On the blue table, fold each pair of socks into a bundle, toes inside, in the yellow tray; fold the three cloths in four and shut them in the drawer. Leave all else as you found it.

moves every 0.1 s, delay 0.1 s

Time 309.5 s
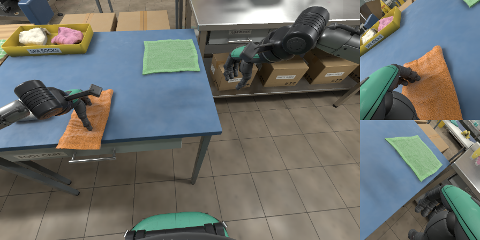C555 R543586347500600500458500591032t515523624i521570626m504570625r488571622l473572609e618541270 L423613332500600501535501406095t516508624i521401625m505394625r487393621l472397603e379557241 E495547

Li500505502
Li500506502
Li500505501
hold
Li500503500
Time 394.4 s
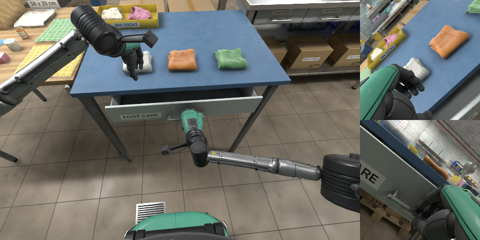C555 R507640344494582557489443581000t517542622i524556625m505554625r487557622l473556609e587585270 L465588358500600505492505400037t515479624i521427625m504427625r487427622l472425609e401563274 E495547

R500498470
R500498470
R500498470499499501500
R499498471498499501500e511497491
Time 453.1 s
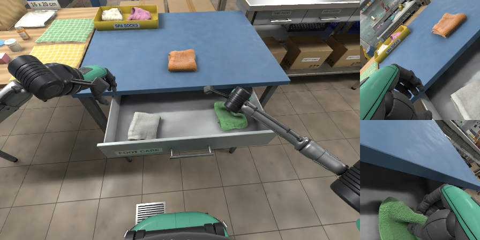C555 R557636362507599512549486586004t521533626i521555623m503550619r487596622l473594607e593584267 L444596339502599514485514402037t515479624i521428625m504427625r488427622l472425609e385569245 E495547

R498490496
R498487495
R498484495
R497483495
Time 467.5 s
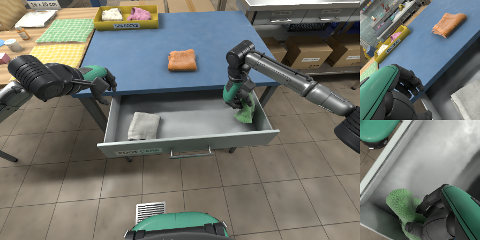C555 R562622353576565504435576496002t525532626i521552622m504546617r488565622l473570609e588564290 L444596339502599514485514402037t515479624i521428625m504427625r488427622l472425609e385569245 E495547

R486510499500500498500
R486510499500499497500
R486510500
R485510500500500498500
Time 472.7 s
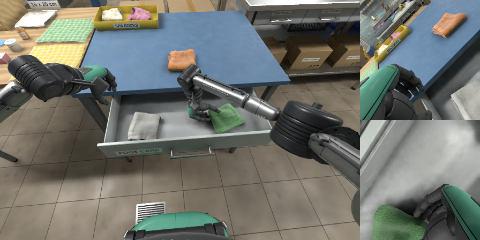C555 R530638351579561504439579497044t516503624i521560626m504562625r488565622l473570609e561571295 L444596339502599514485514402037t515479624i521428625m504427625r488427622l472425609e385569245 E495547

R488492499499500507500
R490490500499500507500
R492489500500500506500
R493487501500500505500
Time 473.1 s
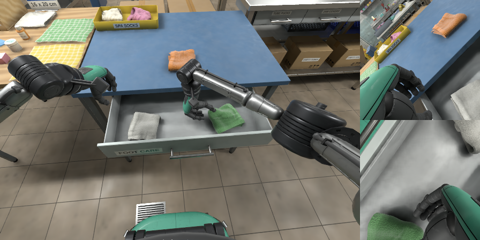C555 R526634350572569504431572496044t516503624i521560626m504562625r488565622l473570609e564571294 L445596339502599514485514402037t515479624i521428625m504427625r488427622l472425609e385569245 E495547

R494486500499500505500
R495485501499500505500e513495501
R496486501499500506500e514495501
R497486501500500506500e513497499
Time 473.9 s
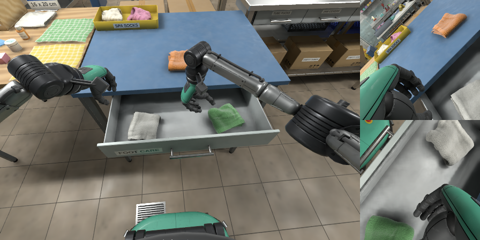C555 R522621350559581503419559495044t516503624i521560626m504562625r488565622l473570609e570568295 L444596339502599514485514402037t515479624i521428625m504427625r488427622l472425609e385569245 E495547

R499495501500500502500
R499498501
hold
hold
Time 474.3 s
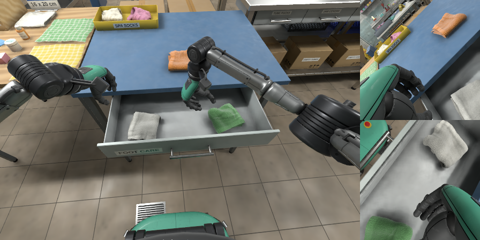C555 R522619350557582504418557495044t516503624i521560626m504562625r488565622l473570609e571568295 L445596339502599514485514402037t515479624i521428625m504427625r488427622l472425609e385569245 E495547

hold
hold
R499496501500503501500t499511500i500519500m500515500r500514500l500512500 L496501500
R498490501500505503500t499508500i500520500l500513500 L492500498
R497484502500508505500i500517499m500516500r500511500 L489500496500499500500
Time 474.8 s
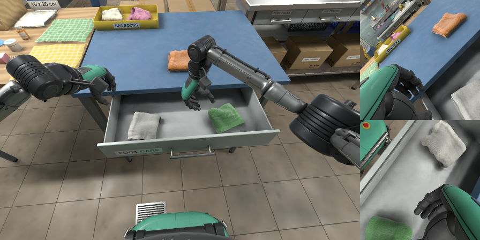C555 R522616350555584501416555500051t515510624i521578626m504576625r488578622l473581609e572567294 L443595339502599514485514402037t515479624i521428625m504427625r488427622l472425609e384568244 E495547

R497480503500510506500t500501500r500507500l500505500 L487500495
R497478504500512506500m500505500l500503500 L485500494499498500500
R497478505500513507500 L484499494
R496481505501514507500 L486499494
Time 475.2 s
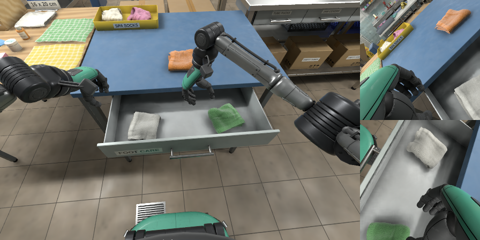C555 R520607351545589492413546516056t515511624i521582625m504582625r488583622l473585609e574566295 L437595336501599514487514402037t515479624i521428625m504427625r488427622l472425609e380564240 E495547

R495485505501514507500 L488500495500499500500
R495489507501514506500 L489500496
R495492509502514506500 L491500496500499499500
R495493510502514506500 L492500496
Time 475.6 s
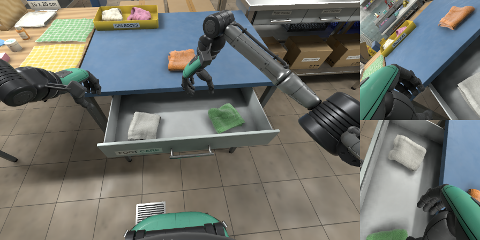C555 R519603353536592487413538532056t515511624i521582625m504582625r488583622l473585609e576566294 L433594334502599514489514402037t515479624i521428625m504427625r488427622l472425609e377560236 E495547

R495494511502515505500 L492500497500499500500
R494495514503515505500 L493501497
R494495516503515505500 L493501497499499500500
R494495517503514504500 L493500497
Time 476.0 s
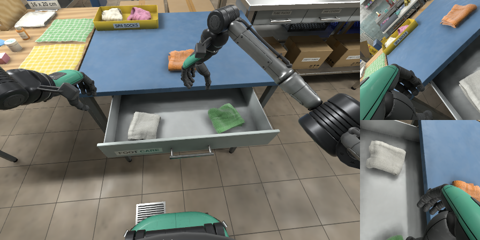C555 R516600358525595483420530552056t515511624i521582625m504582625r488583622l473585609e575567294 L431594332501599514490514401037t515479624i521428625m504427625r488427622l472425609e376557233 E495547

R493496517504514504500 L494500497
R493497518504515504500 L494501497500499500500
R493497519504515504500 L494500498
R493498520504515503500 L494500498
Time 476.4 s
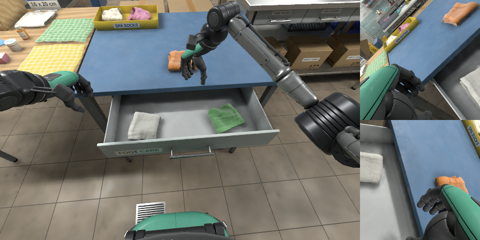C555 R513598367514598484434521572056t515511624i521582625m504582625r488583622l473585609e573567295 L428593331501599514491514401037t515479624i521428625m504427625r488427622l472425609e374554231 E495547

R493499520504515503500 L495501497
R493499520504515503500 L494501497
R493499519504514502500 L494501497500499500500
R493501520505515502500 L494501497
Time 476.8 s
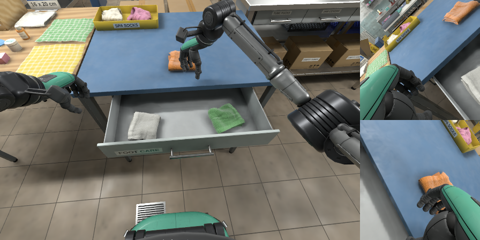C555 R510597375507599487451514586056t515511624i521582625m504582625r488583622l473585609e569566296 L427593329501599514492514401037t515479624i521428625m504427625r488427622l472425609e373550229 E495547

R493503520505515502500 L495500498
R492504521504515501500 L495500498
R492505523504515501500 L495501497
R491506524505515501500 L494501497500499500500
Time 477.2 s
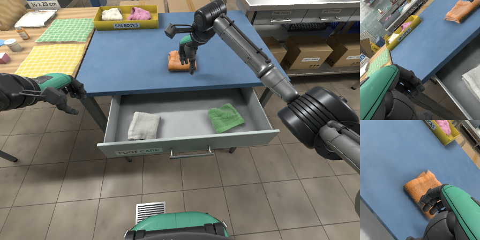C555 R507599384502600492471508595056t515511624i521582625m504582625r488583622l473585609e563565298 L425593327501599514492514401037t515479624i521428625m504427625r488427622l472425609e372545228 E495547

R492507524505515501500 L494500498
R492507522504513501500 L495501498
R493506519503511500500 L496501498
R495505514502508500500 L497501499
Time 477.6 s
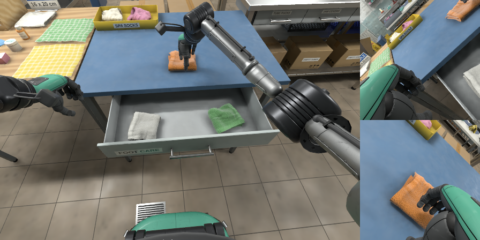C555 R505601392500600497487503599056t515511624i521582625m504582625r488583622l473585609e554562300 L424593327501599514493514401037t515479624i521428625m504427625r488427622l472425609e371541226 E495547

R497503511502506500500 L497501500
R498503506 L498501500
hold
hold
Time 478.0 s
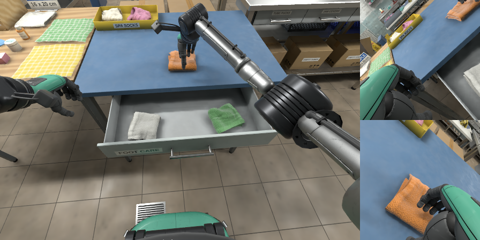C555 R504602394500600498493502600056t515511624i521582625m504582625r488583622l473585609e552561300 L423592326501599514493514401037t515479624i521428625m504427625r488427622l472425609e371539226 E495547

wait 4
R499501502
hold
R498501502
hold
hold
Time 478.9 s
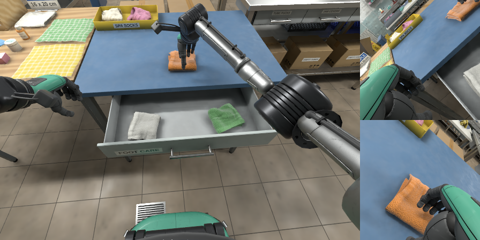C555 R504602394500600498493502600056t515511624i521582625m504582625r488583622l473585609e551561300 L423592326501599514493514401037t515479624i521428625m504427625r488427622l472425609e371539226 E495547

R499504501
R499507501
R499510501
R499512501
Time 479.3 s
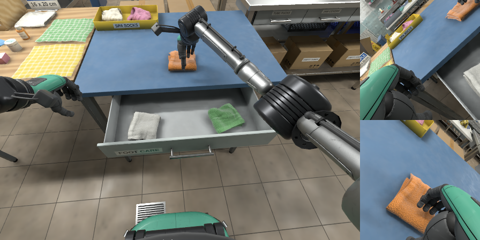C555 R504605394500600498493502600056t515511624i521582625m504582625r488583622l473585609e551562300 L423592326501599514493514401037t515479624i521428625m504427625r488427622l472425609e371539226 E495547

R499514501
R499514502
R499513502
R499512501e505502499
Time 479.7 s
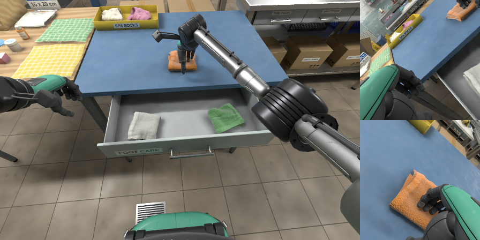C555 R504610394500600498493502600056t515511624i521582625m504582625r488583622l473585609e550563299 L423592326501599514493514401037t515479624i521428625m504427625r488427622l472425609e371539226 E495547

R499509501
R499506501
R499506501i501501501
Rr500500499
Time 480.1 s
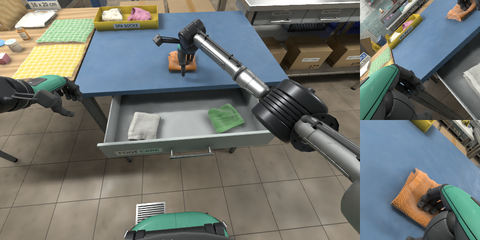C555 R504611395500600499493501600056t515511624i521582625m504582625r488583622l473585609e551563300 L423593326501599514493514401037t515479624i521428625m504427625r488427622l472425609e371540226 E495547

hold
hold
R499504498
R500504494
R500504490
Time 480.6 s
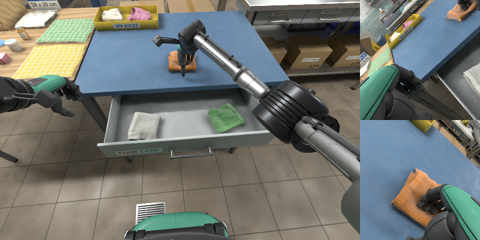C555 R504611393500600499493501600057t515511624i521583626m504583625r488583621l473585609e552564299 L423593326501599514493514401037t515479624i521428625m504427625r488427622l472425609e371539226 E495547

R500504486i500500499
R501504483r500500501
R501504481
R501504480500500500500i500499500m500499500
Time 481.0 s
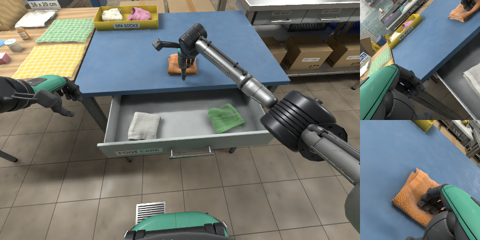C555 R504611387500600500493500600058t515511624i521584625m504583625r488583622l473585609e558569296 L423593326501599514493514401037t515479624i521428625m504427625r488427622l472425609e371539226 E495547

R501505480502500500500
R502506480505500500500i500498500m500498500
R501507481507500500500
R501508483510500500500
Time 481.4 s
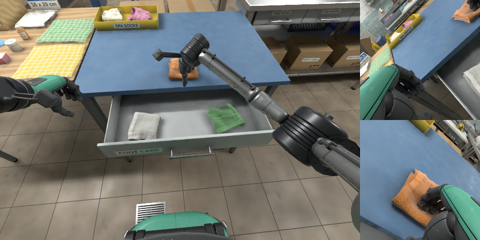C555 R505612378500599510493490599057t515511624i521583625m504583625r488583622l473585609e566576291 L423593326501599514493514401037t515479624i521428625m504427625r488427622l472425609e371539226 E495547

R500509487512500501500i500498501r499499499
R500509489514500501500
R500509491514500501500
R500510491514500501500e517511483
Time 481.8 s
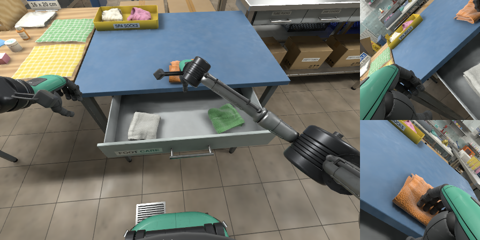C555 R506613375498596529493471595057t515511624i521583626m504583625r487583621l473585609e573582283 L423593326501599514493514401037t515479624i521428625m504427625r488427622l472425609e371539226 E495547

R500510491514500501500
R500510492514500501500m500498500r501499500
R500509492514500501500
R500509492514500501500i499497499r501499501
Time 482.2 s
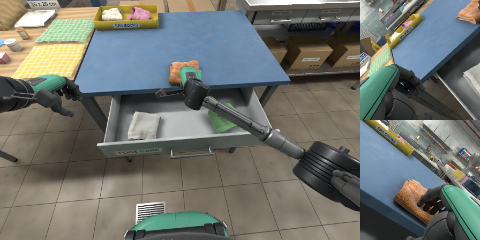C555 R506615372497587549494451587057t515511624i521583626m504583625r488583621l473585609e577586276 L423592326501599514493514401037t515479624i521428625m504427625r488427622l472425609e371539226 E495547

R500509493515500501500
R500509493515500501500
R500509492514500501500i500497500m501497500
R500509493512500501500r499499500
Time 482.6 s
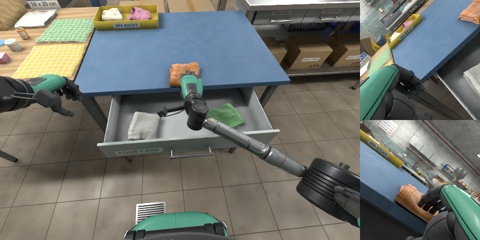C555 R506617369495574567495433574057t515511624i520583625m504583625r488583622l473585609e578591269 L423592326501599514493514401037t515479624i521428625m504427625r488427622l472425609e371539226 E495547

R499508494511500501500e503504490
R499507495508500501500m500497500
R499506496505500500500i501497500
R500505499502500500500r500499499
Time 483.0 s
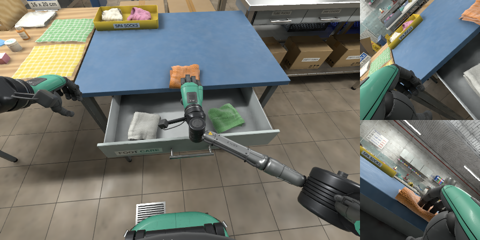C555 R506618367495564576495423564057t515511624i521583625m504583626r487583622l473585609e578593266 L423592326501599514493514401037t515479624i521428625m504427625r488427622l472425609e371539226 E495547

hold
Rm499497500
R499503500
Rt500503500i500495500m500496500r500497500l500498500
R500502502t500505500i500494500m500494500r500495500l500496500
R500501502t500505500i500495500l500496500
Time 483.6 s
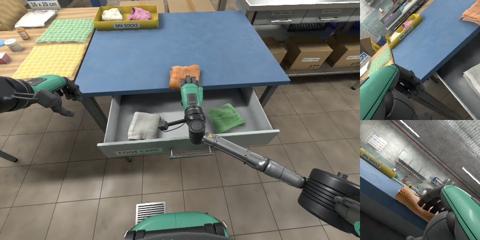C555 R506618367494564577495423564051t515514624i521581625m504580626r487581621l473582609e578593266 L423592326501599514493514401037t515479624i521428625m504427625r488427622l472425609e371539226 E495547

R500501502t500504500i500495500m500494500r500495500l500496500
R500501502t500504500i500495500m500494499r500495500l500496500
R499500503t500504500i500495500m500494499r500495500l500496500
Rt500504500i500495500m500494500r500495500l500496500
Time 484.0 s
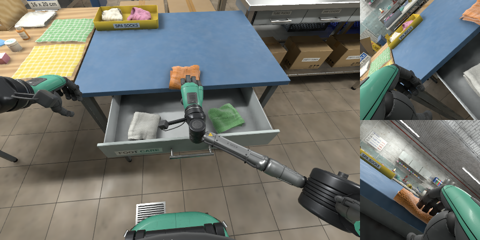C555 R506617367494564577495423564044t515518624i521577625m504577625r487576621l473577609e578592266 L423592326501599514493514401037t515479624i521428625m504427625r488427622l472425609e371539226 E495547

R500500502t500504500i500495500m500495500r500495500l500496500
R500500502t500504500i500495500m500494500r500495500l500496500
R499500502t500504500i500494500m500494500r500495500l500496500
R499500502t500504500i500494500m500494500r500495500l500496500
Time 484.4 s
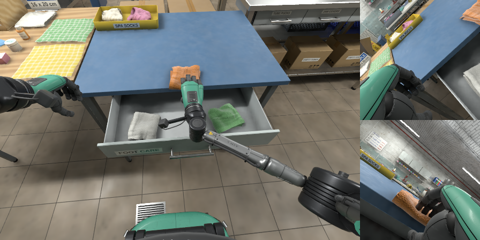C555 R506616368494564577495423564035t515523624i521573626m504572626r487572622l473572609e579592267 L423592326501599514493514401037t515479624i521428625m504427625r488427622l472425609e371539226 E495547

R499500502t500504500i500494500m500493499r500495500l500496500
R499500502t500504500i500493499m500493499r500494500l500495500
R499500502t500504500i500493499m500493499r500494500l500495500
R499500502t500504500i500493500m500494500r500494500l500495500
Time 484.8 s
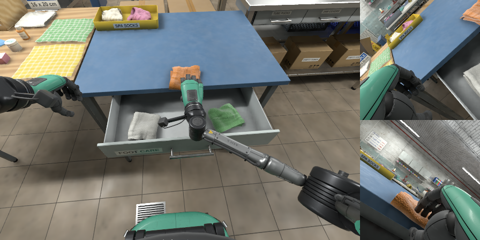C555 R506615368494564577495423564023t516528624i521566626m504566626r487565622l473566609e578592267 L423592326501599514493514401037t515479624i521428625m504427625r488427622l472425609e371539226 E495547

R500500502t500504500m500494500r501494499l500495500
R499500502t499504500i500494500m500494500r501493499l500495500
R499500502t499505500i500492499m500493499r500494499l500495500
R499500502t500505500i499492499m500493499r500495500l500495500
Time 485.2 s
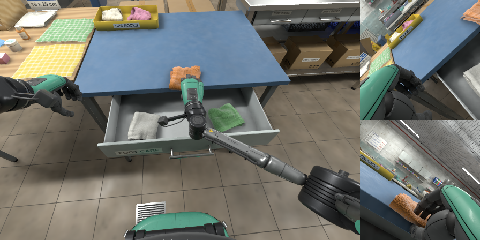C555 R506614369494564576495423564013t515533625i522561626m504561626r487559622l473559609e579592267 L423592326501599514493514401037t515479624i521428625m504427625r488427622l472425609e371539226 E495547

Rt500506500i499492499m500493499r500495500l500494500
Rt500506499i500492499m500492499r500495500l500494500
Rt500507499i500492499m500494498r500494500l500494500
R500503502t501510497i500492497r500493499
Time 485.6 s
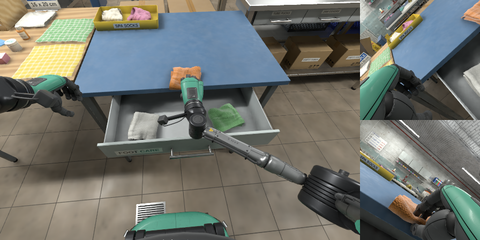C555 R506613369494564577495423564009t515534625i521557627m503558627r487554623l473552610e579592267 L423592326501599514493514401037t515479624i521428625m504427625r488427622l472425609e371539226 E495547

Rt502526490i499484494m501490495
Rt504538481i498478489m501486493r500495499l500498500
Rt505540479i497475489m501485493
Rr502493497
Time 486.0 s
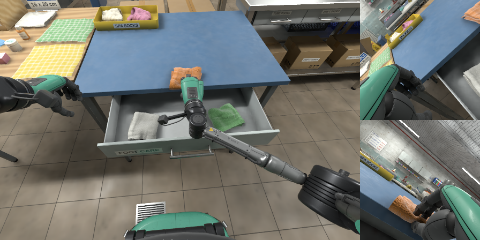C555 R506613369494564577495423564003t515539624i522557627m502557626r486551623l473550610e579592268 L423592326501599514493514401037t515479624i521428625m504427625r488427622l472425609e371539226 E495547

Rr502493497
Ri497475488
Rt505538479
hold
hold
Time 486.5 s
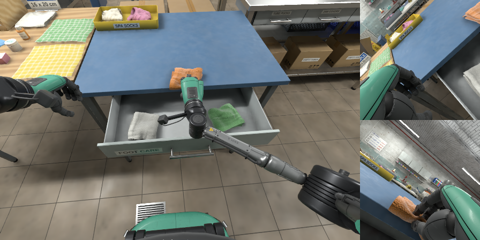C555 R506613369494564577495423564003t516539624i523557627m502556626r488549622l473550610e579592268 L423592326501599514493514401037t515479624i521428625m504427625r488427622l472425609e371539226 E495547

R500502498500500500500
R500498494
R500495490500500500500
R500492486
R501493481i496475488
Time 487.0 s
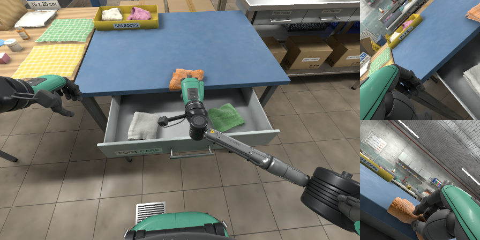C555 R506611365494564577495423563002t516539624i523557627m502556626r488546621l473550610e581592265 L423593326501599514493514401037t515479624i521428625m504427625r488427622l472425609e371539226 E495547

R501495477499500500500r500498499
R501497476497500500500e516497490
R501497477495499500500
R502496478492498499500r501498499
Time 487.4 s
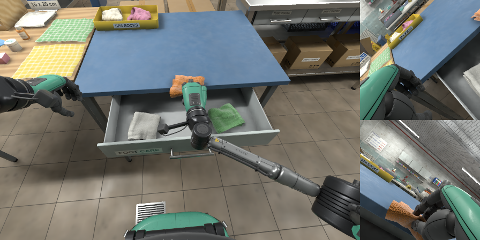C555 R507609355494566575495425566002t516539624i522557627m502556626r488545620l473550610e586591261 L423592326501599514493514401037t515479624i521428625m504427625r488427622l472425609e371539226 E495547

R503496480489497498500
R502495484486496498500
R502495488485496498500
R502495492485495498500
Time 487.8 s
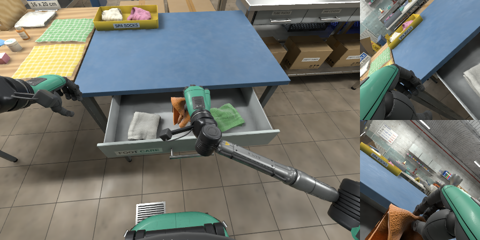C555 R509607347492578563490437577002t516539624i522557627m502555626r489544620l473550610e592588261 L423592326501599514493514401037t515479624i521428625m504427625r488427622l472425609e371539226 E495547

R502496495484495497500
R502496499485493497500
R502497501486492497500
R502498502487490497500
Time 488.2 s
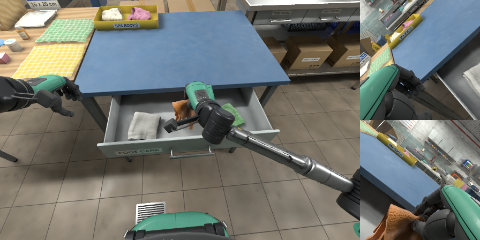C555 R510605344491590544480455587002t516539624i522556627m502555626r489544620l473550610e595583265 L423592326501599514493514401037t515479624i521428625m504427625r488427622l472425609e371539226 E495547

R501497503488489497500
R501498504489488497500
R501499503490488496500
R501498503491487496500
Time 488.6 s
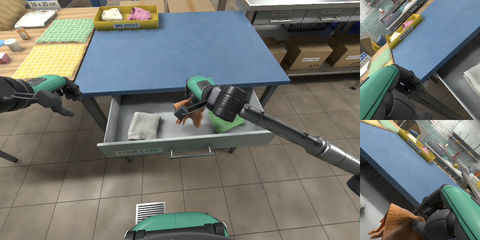C555 R511604344490596525462473589002t517539624i522556627m502554626r489544620l473550610e599576270 L423592326501599514493514401037t515479624i521428625m504427625r488427622l472425609e371539226 E495547

R501498503491486496500
R501499503491486496500
R501500503492487495500
R501500503492487495500e503485511
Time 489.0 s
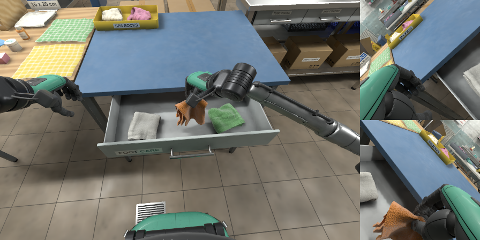C555 R512604344492599512445485583002t517539624i522556627m502554626r489544620l473550610e600571275 L423592326501599514493514401037t515479624i521428625m504427625r488427622l472425609e371539226 E495547

R501499503492487495500
R501499503492487494500
R500500502493487493500
R500501503493487492500
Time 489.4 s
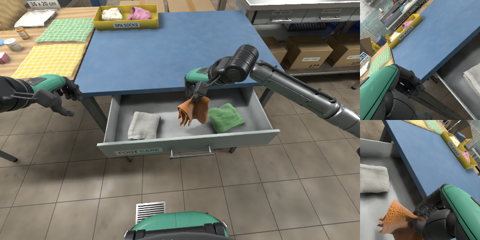C555 R513603345500600500430499571001t518539624i522556627m502554625r489543619l473550610e598566281 L423592326501599514493514401037t515479624i521428625m504427625r488427622l472425609e371539226 E495547

R500501503493487492500
R500501503493487492500
R500501503494487492500
R501501504494488491500
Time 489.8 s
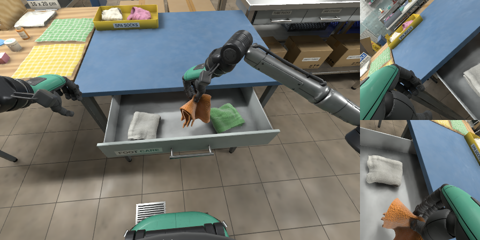C555 R514603345514599491417516554001t518539624i522556627m502553625r489543619l473550610e592564287 L423592326501599514493514401037t515479624i521428625m504427625r488427622l472425609e371539226 E495547

R501502504495488490500
R500502503495487490500
R500503503495487490500
R501503503496488490500
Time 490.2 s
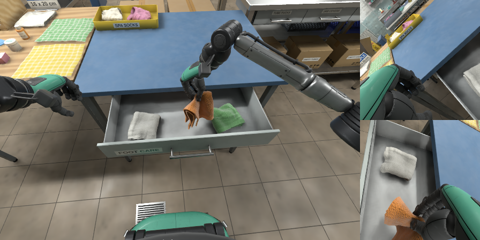C555 R515604346530595488412532536001t518539624i522556627m502553625r489543619l473550610e585561293 L423592326501599514493514401037t515479624i521428625m504427625r488427622l472425609e371539226 E495547

R501503503497488490500
R501503503497488489500
R501503502497488489500
R502504502497488489500
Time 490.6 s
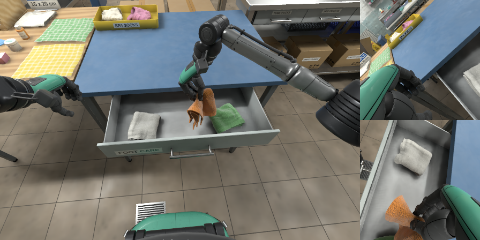C555 R517605347546588490414547519001t519538625i522556626m502553625r489543619l473550610e578558297 L423592326501599514493514401037t515479624i521428625m504427625r488427622l472425609e371539226 E495547

R502505502498488488500
R502506502499489488500
R502506501499489488500
R502507501499490489500
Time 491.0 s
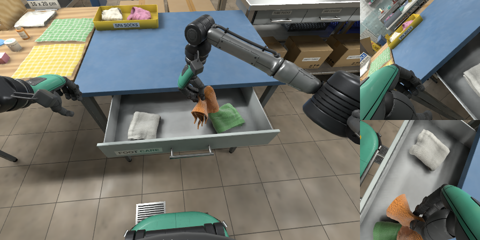C555 R519607347561579497421561503001t519538625i522556626m502552625r489543619l473550610e572557300 L423592326501599514493514401037t515479624i521428625m504427625r488427622l472425609e371539226 E495547

R502506502500492491500
R501505501500494493500
R501503501500496495500
R500502501
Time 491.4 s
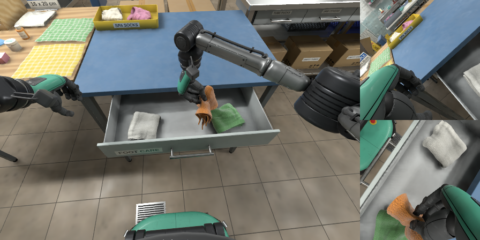C555 R520608348569572503428569496001t519538625i522556626m502552625r489543619l473550610e569556301 L423592326501599514493514401037t515479624i521428625m504427625r488427622l472425609e371539226 E495547

hold
hold
hold
hold
